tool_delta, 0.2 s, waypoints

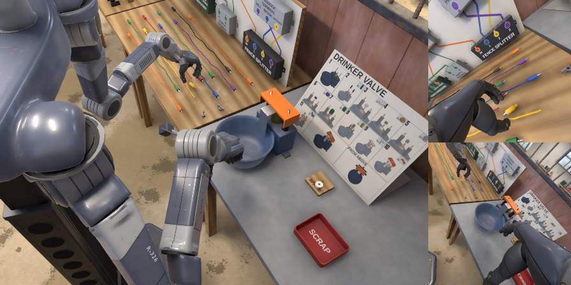R 10 745 534, 0 100 0, 52 0 85, 96, tips 15 -12 123, 24 105 124, 6 106 125, -10 40 66, -22 39 60. L -100 930 1095, -1 100 1, -78 0 -63, 40, tips 15 -18 125, 23 -73 126, 6 -72 126, -10 -40 66, -22 -40 59. Base. Camera 978, 0 78 63, 100 1 0

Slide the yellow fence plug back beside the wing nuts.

R500500500t500500500i499500500r500500499l501500500 L502500503500500499489t500494499i500505499m500504499r500500500l500500500 B500500500
